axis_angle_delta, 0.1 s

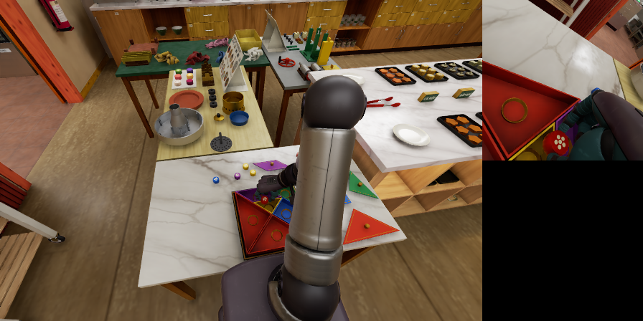R 408 -21 93, 1 0 -100, 31 95 0, 15, tips 15 26 125, 15 69 125, 6 44 67, -10 41 60, -21 40 54. Base. Camera 19 141 824, 64 -10 -76, -16 -99 0

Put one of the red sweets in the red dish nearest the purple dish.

position: -4.0 4.5 -0.4; rotation: 0.02 0.13 0.99 4.0; gripper: 0.0; thumb: 0.0 0.5 -0.1; index: 0.0 -0.5 -0.1; middle: 0.0 0.0 0.0; ring: 0.0 0.0 0.0; little: 0.0 0.0 0.0
base: 0.0 0.0 0.0
